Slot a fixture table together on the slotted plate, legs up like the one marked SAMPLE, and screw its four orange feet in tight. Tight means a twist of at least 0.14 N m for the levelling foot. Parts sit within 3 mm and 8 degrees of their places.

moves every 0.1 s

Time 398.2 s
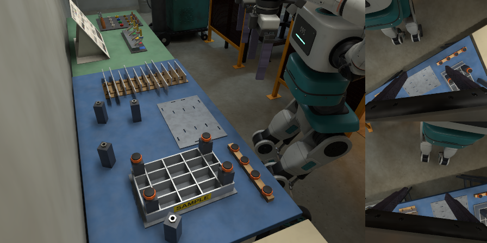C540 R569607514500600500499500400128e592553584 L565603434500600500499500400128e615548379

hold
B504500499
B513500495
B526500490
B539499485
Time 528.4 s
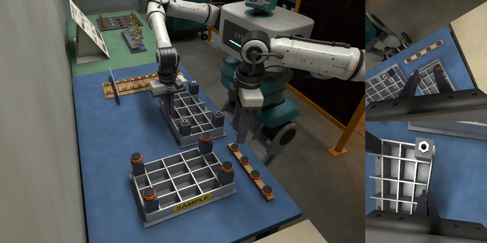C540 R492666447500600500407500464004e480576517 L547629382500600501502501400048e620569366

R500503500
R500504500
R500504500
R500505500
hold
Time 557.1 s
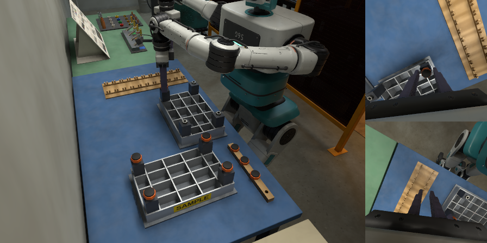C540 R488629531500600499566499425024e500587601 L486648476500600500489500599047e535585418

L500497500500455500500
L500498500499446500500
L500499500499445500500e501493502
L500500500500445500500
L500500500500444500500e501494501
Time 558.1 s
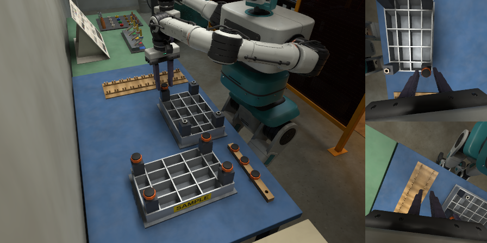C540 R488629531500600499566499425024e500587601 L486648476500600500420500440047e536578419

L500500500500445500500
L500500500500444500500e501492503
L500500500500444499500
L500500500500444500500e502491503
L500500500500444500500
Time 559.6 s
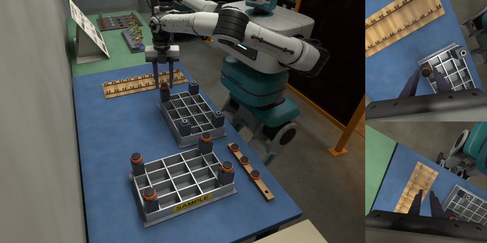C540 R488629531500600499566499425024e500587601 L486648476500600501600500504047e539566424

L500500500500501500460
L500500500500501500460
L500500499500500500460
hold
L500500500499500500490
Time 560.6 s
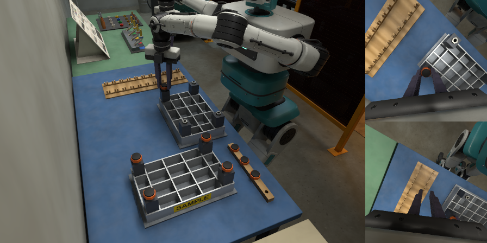C540 R488629531500600499566499425024e500587601 L486648476500600500591500459033e538568423

L500503500500556500500
L500503500500556500500
L500503500500556500500e497510496
L500503500500556500500
L500503500500556500500
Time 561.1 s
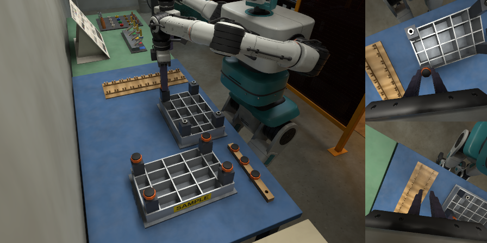C540 R488629531500600499566499425024e500587601 L486648476500600500507500400033e537573421

L500503500500556500500e498510497
L500503500500556499500
L500503500500556499500e499508498
L500503500500556500500
L501503500500556500500
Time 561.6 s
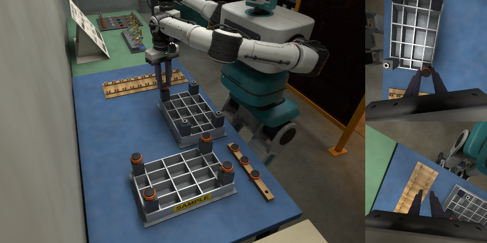C540 R488629531500600499566499425024e500587601 L486648476500600500422500437033e536578420

L500503499500556500500e499507498
L500503499500556499500
L500503499500556499500e499506499
L500503499500556500500
L500503500500556500500
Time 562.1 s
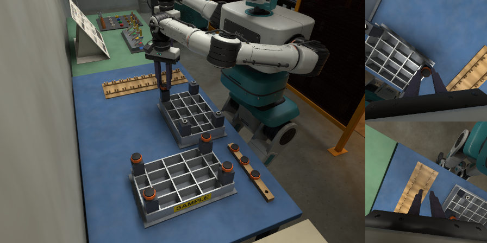C540 R488629531500600499566499425024e500587601 L486648476500600500408500538032e535581419

L500503499500555500500e499506499
L500503499500556500500
L500503499500556500500e499505499
L500503499500552500500
L500503500500532500500
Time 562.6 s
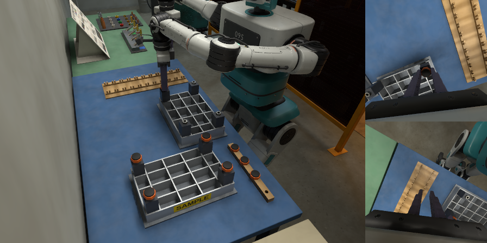C540 R488629531500600499566499425024e500587601 L486648476500600500492500600033e535584418

L500503500500511500500
hold
hold
L500503499500500500514
hold
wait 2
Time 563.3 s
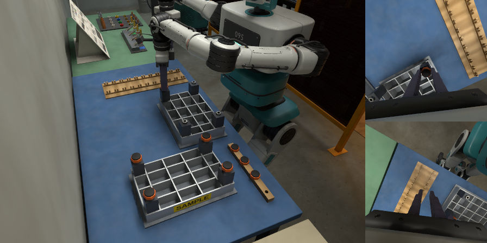C540 R488629531500600499566499425024e500587601 L486648475499600500497500600044e535584418

hold
L500500501
L500500501500496500500
L500499501500476500500e499495504
L500497500500455500500
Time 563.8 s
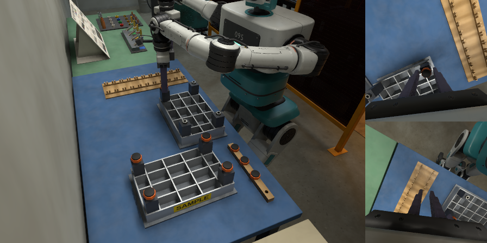C540 R488629531500600499566499425024e500587601 L486649476500600500481500598047e535584418

L500497500500446500500
L500499499500444499500e501494501
L500500500500444499500
L500500500499444500500
L500500500499444500500e501494502
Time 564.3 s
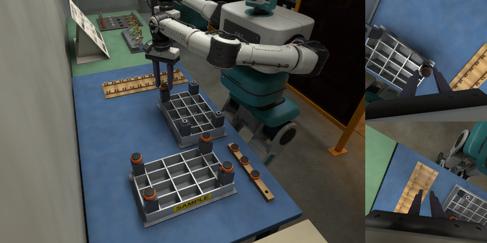C540 R488629531500600499566499425024e500587601 L486648476500600500405500532047e535581419

L500500500500445500500
L500500500500445500500e502492501
L501500500500444500500
L500500500500444500500
L500500500500444500500e501493502
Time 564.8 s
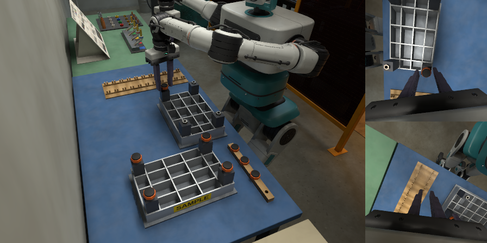C540 R488629531500600499566499425024e500587601 L486648476500600500427500432047e536578419

L499500500500444500500
L500500501500444500500e502491502
L500500500500444500500
L500500500500445500500e503490503
L500500500500445500500
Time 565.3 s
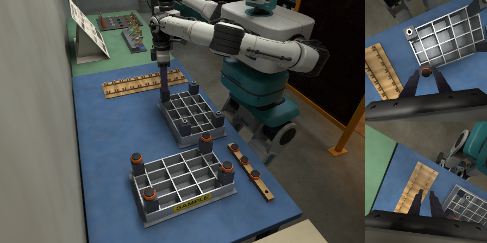C540 R488629531500600499566499425024e500587601 L486648476500600500525500403047e537573421

L500499500500444500500
L500500500501444500500e503490503
L500500500501445500500
L500500500500445500500e503489506
L500500500500448500500
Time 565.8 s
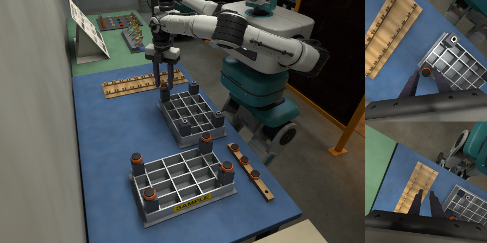C540 R488629531500600499566499425024e500587601 L486648476500600501594501465047e539567423

L500500500500468500500
L500500500500489500500
L500500500
hold
L500500500500501500460
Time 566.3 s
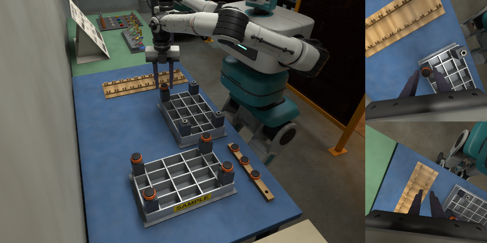C540 R488629531500600499566499425024e500587601 L486648476499600500600501504047e539566424

L500500500500500500460
L500500500500500500460
hold
L500500500500500500461
hold
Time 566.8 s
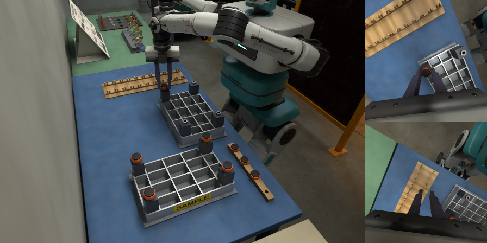C540 R488629531500600499566499425024e500587601 L486648476499600500600501504033e539566424

L500500500500504500500
L500501500500524500500e499503498
L500503500500545500500
L500503500500554500500
L500503500500556499500e497511495
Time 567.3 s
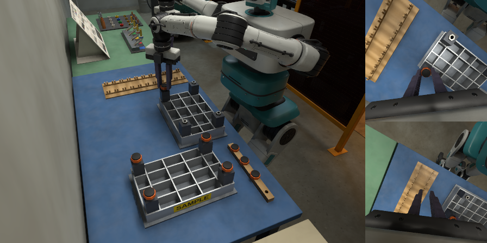C540 R488629531500600499566499425024e500587601 L486648476499600500586501449032e538569422

L500503500500556499500
L500503500500555500500
L500503500500555500500e498510497
L500503500500556500500
L500503500500556500500e498508498
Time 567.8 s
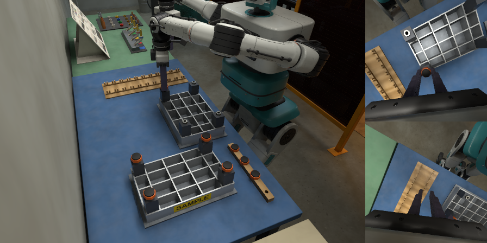C540 R488629531500600499566499425024e500587601 L486648476500600500497500400032e537574420

L500503500500556500500
L500503500500556500500
L500503499500556500500e498509498
L500503499500556500500
L500503499500556500500e498507499
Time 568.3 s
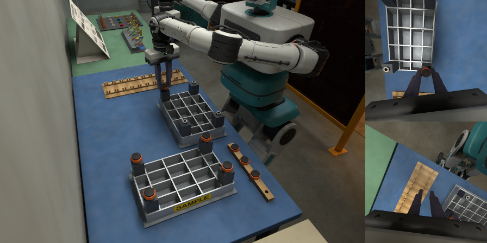C540 R488629531500600499566499425024e500587601 L486648476500600500411500455032e536579419

L500503499500556500500
L500503500500556500500
L500503499500555500500e499506499
L500503499500556500500
L500503499500556500500
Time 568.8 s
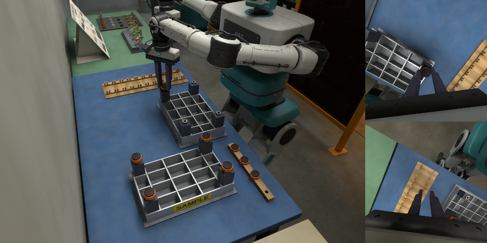C540 R488629531500600499566499425024e500587601 L486648476500600500418500557032e535582419

L500503499500554500500e499503500
L500503500500546500500
L500503500500538500500
L500503499500535500500
L500503499500535500500
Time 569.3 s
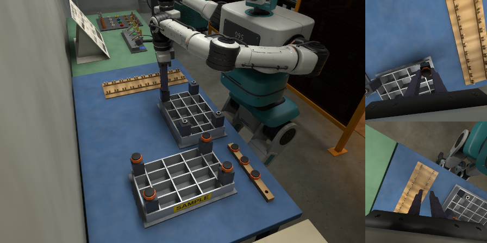C540 R488629531500600499566499425024e500587601 L486648476500600500487500599032e535584419

L500503499500535500500e500501499
L500503499500532500500
L501503499500521500500
hold
hold
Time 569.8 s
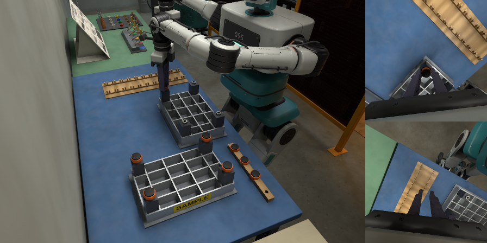C540 R488629531500600499566499425024e500587601 L486648476499600500530500595033e535585418

L500503499499501499515
hold
hold
hold
L500501500500501500500
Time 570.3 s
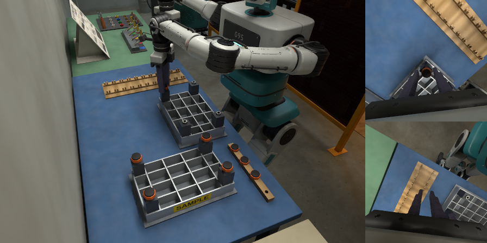C540 R488629531500600499566499425024e500587601 L486649476500600500530500595048e535585418

hold
L501497500500499500500
L503487496500495500500
L507477490500489500500
L517482478500474500500
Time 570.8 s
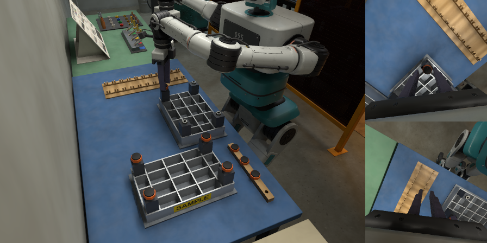C540 R488629531500600499566499425024e500587601 L488644474500600500523500597048e536582416

L526493467500460500500e516490461
L530500462500454499500e521491457
L531501462500453499500
L531502462500452499500
L530502461500452499500
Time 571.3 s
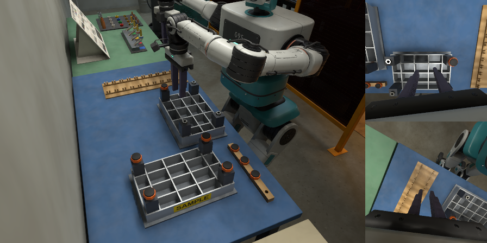C540 R488629531500600499566499425024e500587601 L503642454499600500442499582048e548579393

L530502461499453499500e532494464
L531502461499453499500e535492467
L531502462500453498500e537494469
L530502462500453498500e540495471
L531502461500452499500
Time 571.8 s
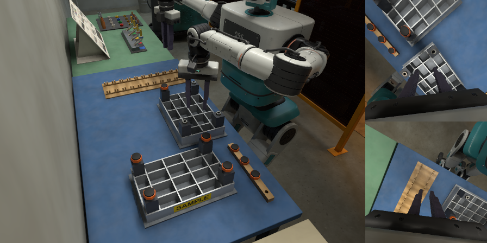C540 R488629531500600499566499425024e500587601 L520643433500600500400500505048e568576375

L531501462499452499500
L530501462499453499500
L530502462500453499500
L531502461500453499500e550504486
L530501461500453499500e550505490
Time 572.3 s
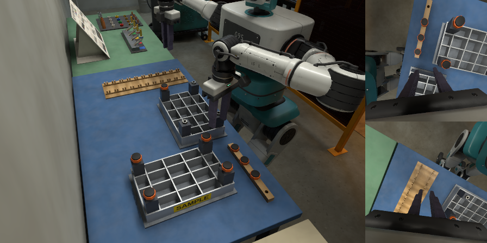C540 R488629531500600499566499425024e500587601 L537644412499600500435500424048e596578363

L530501462500453499500e549510493
L530502462500454499500e550513496
L530502462499454499500
L530503462499453499500
L530507462500453499500
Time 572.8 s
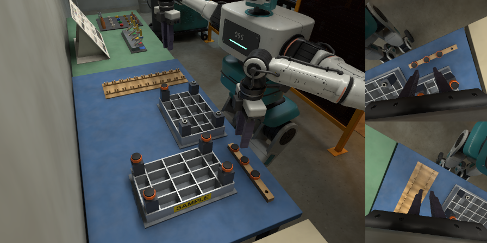C540 R488629531500600499566499425024e500587601 L554645390499600501520501402048e624586362

L529514464500456499500
L522528472499465499500
L514539481499477499500
L507541491499489499500
L502536497
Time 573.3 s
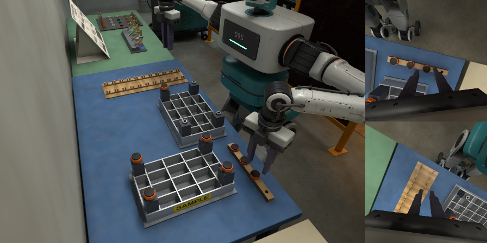C540 R488629531500600499566499425024e500587601 L565659378500600501569501428048e639595366

L500525500
L500515500
L500508500
L500505500
hold
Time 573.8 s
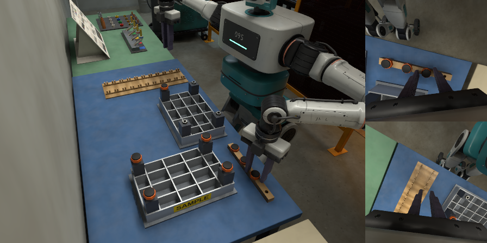C540 R488629531500600499566499425024e500587601 L565669377500600500570500428048e639596366

hold
hold
L500500500500500500460
L500500500500500500460
L500500500500500500460
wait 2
L500500500500500500490
